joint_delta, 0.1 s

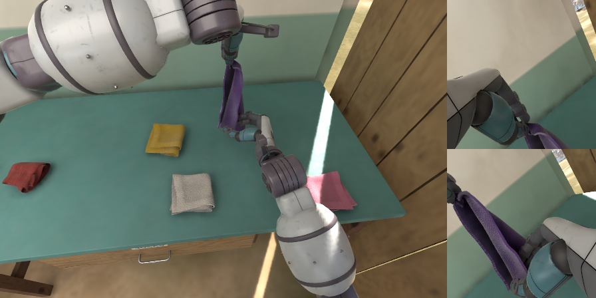R joints 17 12 -13 127 -2 -46 90, 664 -86 958, 62 71 -34, 75 -66 1, 27, tips 22 33 153, 29 82 154, 6 79 154. L joints 101 28 -75 116 32 -85 71, 726 -81 1156, 33 -7 -94, -92 19 -34, 0, tips 19 -46 153, 30 -65 155, 6 -62 154. Torso joints 492. Base. Head -6 52. Camera 184 -8 1451, 62 -6 -78, -10 -99 0

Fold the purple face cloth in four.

R500500500500500500500493t500502500i500496500m500495500 Lt504479493i499514494m501505498 B500500500 E500500
